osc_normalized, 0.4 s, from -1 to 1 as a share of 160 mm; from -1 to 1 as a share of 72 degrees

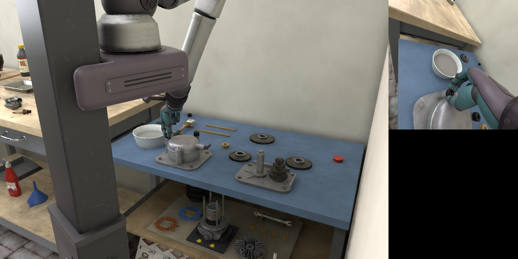R 351 296 89, -1 1 -100, 39 92 1, 15, tips 14 31 124, 24 61 125, 6 60 125, -10 40 65, -21 39 59. Base. Camera -313 -638 572, 60 70 -38, 76 -65 -1

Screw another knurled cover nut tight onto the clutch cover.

[0.005, -0.002, -0.001, 0.000, 0.000, -0.627, 1.00, 0.020, 0.115, -0.078, -0.007, -0.056, -0.026, -0.001, -0.054, -0.030, 0.000, 0.000, -0.014, 0.003, -0.002, -0.016, 0.000, 0.000, 0.000]
